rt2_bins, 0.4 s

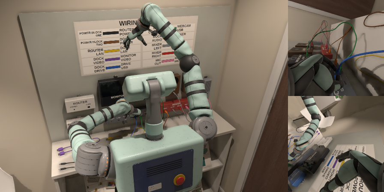R 528 -83 620, 45 -30 -84, 27 94 -19, 81, tips 13 -10 103, 18 89 104, 3 90 105. L 588 -90 136, 58 -3 -81, 3 100 -2, 6, tips 14 -26 91, 15 -50 92, 5 -38 53. Base. Camera -509 249 921, 82 -30 -48, -34 -94 1

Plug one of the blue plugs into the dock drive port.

0 128 128 128 128 128 128 0 128 128 128 128 128 128 128 128 128 134 128 113 122 133 131 255 128 128 128 128 128 128 128 128 128 128 128 128
